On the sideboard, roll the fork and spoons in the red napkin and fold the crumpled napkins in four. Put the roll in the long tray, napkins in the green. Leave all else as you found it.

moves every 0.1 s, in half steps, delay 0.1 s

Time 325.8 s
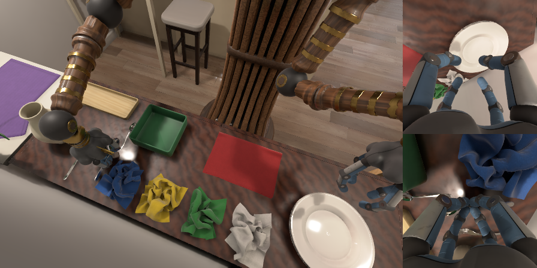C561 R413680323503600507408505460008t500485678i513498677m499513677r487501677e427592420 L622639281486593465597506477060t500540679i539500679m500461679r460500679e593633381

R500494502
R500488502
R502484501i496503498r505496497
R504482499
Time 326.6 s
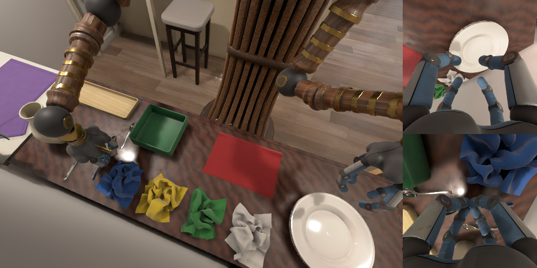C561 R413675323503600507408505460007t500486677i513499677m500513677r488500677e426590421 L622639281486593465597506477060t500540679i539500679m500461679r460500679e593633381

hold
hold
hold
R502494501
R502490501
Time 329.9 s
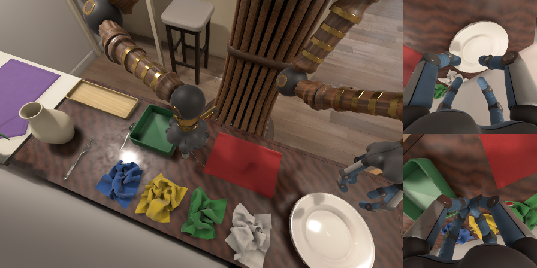C561 R496659326494600505493505400006t500487677i513499677m500513677r488500677e432587402 L622639281486593465597506477060t500540679i539500679m500461679r460500679e593633381

R579498502500472500500
R579498502500472500500
R577498505500472500500e531494450
R577500505500472498500
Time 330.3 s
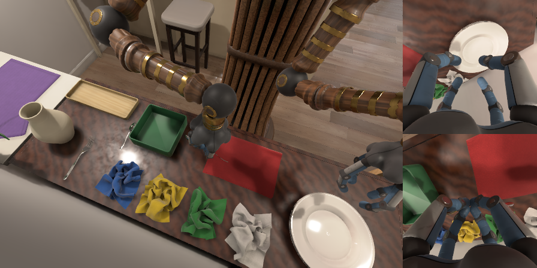C561 R511659326493600504512505401006t500487677i513499677m500513677r488500677e439588392 L622639281486593465597506477060t500540679i539500679m500461679r460500679e593633381

R570502502500480498500
R564506503500488500500
R562506502500492500500
R564508501500492498500e541504464
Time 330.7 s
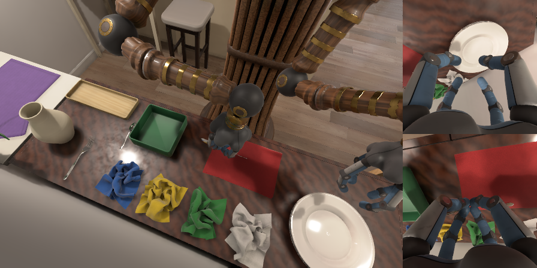C561 R529660326492600503529505404006t500487677i513499677m500513677r488500677e447588383 L622639281486593465597506477060t500540679i539500679m500461679r460500679e593633381

R564508501500490498500
R562508502500490500500
R562510502500492500500
R562514502500492498500
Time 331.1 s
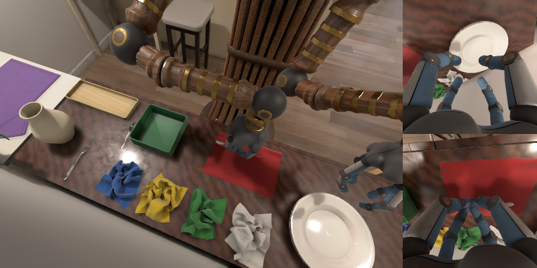C561 R541662326492600503535506406006t500487677i513499677m500513677r488500677e456590375 L622639281486593465597506477060t500540679i539500679m500461679r460500679e593633381

R548524503500494498500
R531532503500496500500
R515534501
R503532503e505506503
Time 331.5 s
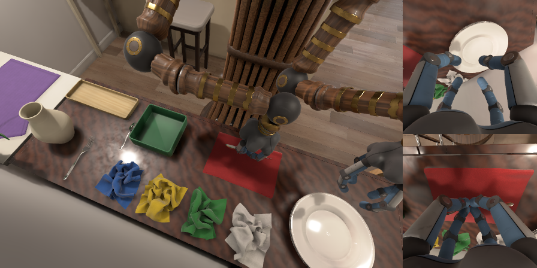C561 R553668326492600503539506408006t500487677i513499677m500513677r488500677e465593371 L622639281486593465597506477060t500540679i539500679m500461679r460500679e593633381

R499528504
R498520500
R500512502
R500506502
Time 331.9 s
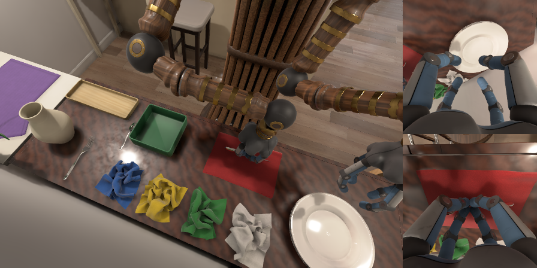C561 R553674326492600503539506408006t500487677i513499677m500513677r488500677e466594372 L622639281486593466597506477060t500540679i539500679m500461679r460500679e593633381

hold
hold
R499498502
hold
hold
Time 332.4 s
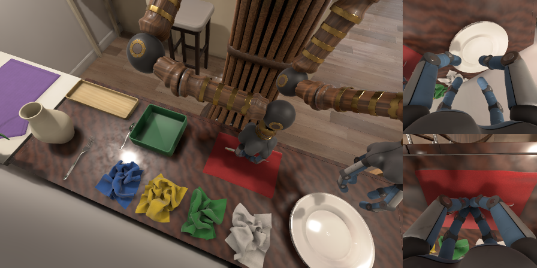C561 R553675326492600503539506408006t500487677i513499677m500513677r488500677e466595372 L622639281486593466597506477060t500540679i539500679m500461679r460500679e593633381

hold
R499500502
R497500503
hold
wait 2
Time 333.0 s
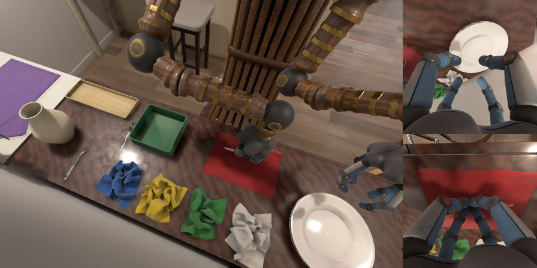C561 R552675326492600503539506408006t500487677i513499677m500513677r488500677e466595372 L622639281486593465597506477060t500540679i539500679m500461679r460500679e593633381

R501500504502500500500
R501502504506500499500
R501504504511500495500
R501508504515500492500
R501512504519502492500
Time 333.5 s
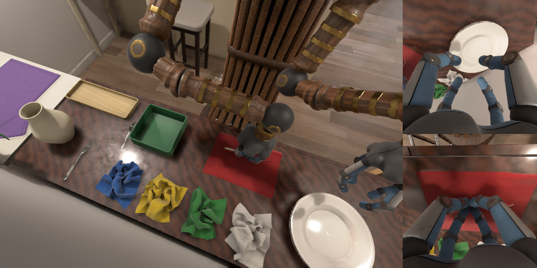C561 R552676327494600508539510409006t500487677i513499677m500513677r488500677e467595372 L622639281486593465597506477060t500540679i539500679m500461679r460500679e593633381

R501512504522502491500
R499512506522500491500
R499508504519500493500
R501506504511500495500
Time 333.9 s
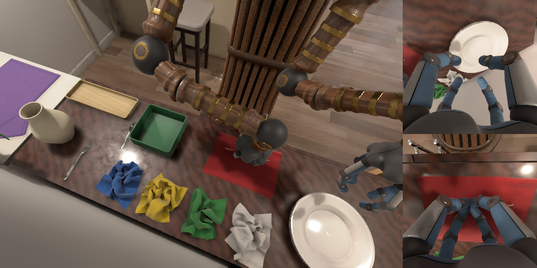C561 R553678328500598522539520410006t500487677i513499677m500513677r488500677e469597373 L622639281486593465597506477060t500540679i539500679m500461679r460500679e593633381

R501504504505500497500
hold
R500500502
hold
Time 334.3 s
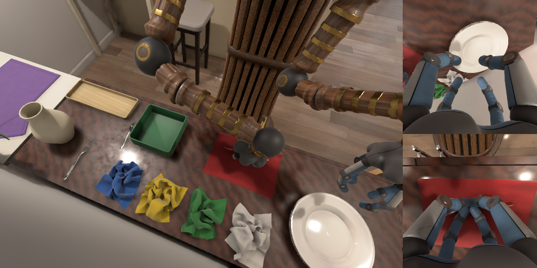C561 R553679329503595530540526412006t500487677i513499677m500513677r488500677e470598372 L622639281486593465597506477060t500540679i539500679m500461679r460500679e593633381

hold
Rt500504498i498501499m501498499r504497498
Rt500501499i499500499m500499499r501499499
Rt500499500i501500500m500501500r499500500
Rt500499500i502500500m500502500r499500500
Rt500498500i502501500m501502500r498500500
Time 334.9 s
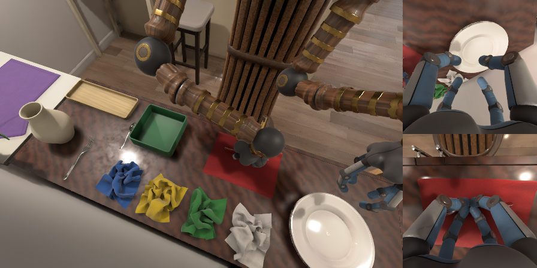C561 R553679328503595530540526412007t500486677i513499677m499513677r487500677e470598372 L622639281486593465597506477060t500540679i539500679m500461679r460500679e593633381

Rt500498500i503501500m501503500r498500500
Rt500494500i506501500m500506500r493499500
Rt500490501i511500501m500510501r487499501
Rt500491501m500509501r489500501
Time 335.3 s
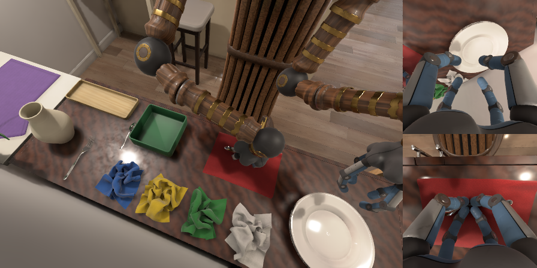C561 R553680328503595530540526412014t500483678i516500677m500517677r484500677e470598372 L622639281486593466597506477060t500540679i539500679m500461679r460500679e593633381

Rm500507501r493500501
Ri503501501
Rm500502501
hold
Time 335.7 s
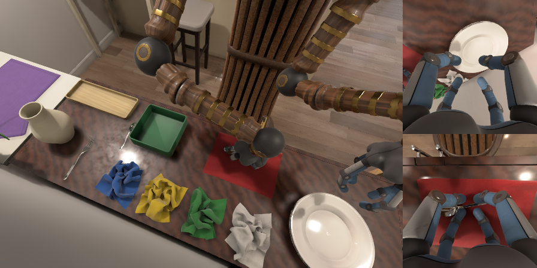C561 R553679328503595530540526412031t500474679i525499678m500525678r473500678e470598372 L622639281486593465597506477060t500540679i539500679m500461679r460500679e593633381

Rm500502501
Ri501500500m500502501
hold
Rm500503501
hold
R499496502m500503501
R499492502498500500500m500503502e493492497
R499484502494500499500m500501501e487492499
R498476500489502498500t500499500i501500500e482494504
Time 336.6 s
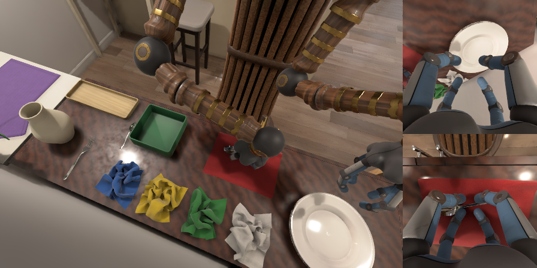C561 R553679328503596529540525412034t500474679i527500679m500528679r473500679e470597372 L622639281486593466597506477060t500540679i539500679m500461679r460500679e593633381

R498466500487502499500m500499499
R496462501487500499500
R496460501485500497500
R496464501485500497500
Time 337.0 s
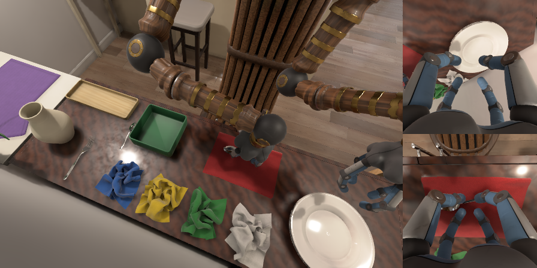C561 R553672328504598520540517410035t500473679i528500679m500527679r473500679e465596374 L622639281486593465597506477060t500540679i539500679m500461679r460500679e593633381

R499478502
hold
hold
hold
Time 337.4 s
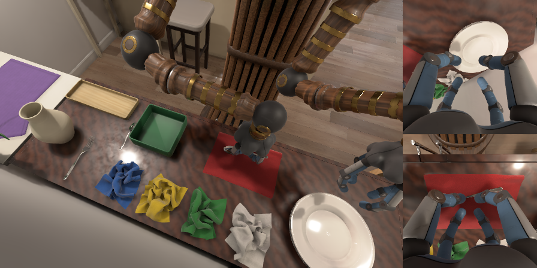C561 R552667328506599514540510409035t500473679i528500679m500527679r473500679e462595375 L622639281486593465597506477060t500540679i539500679m500461679r460500679e593633381

R469476499491500504500
R437454496483500506500e446470517
R423450497483500506500
R419458498485500506500
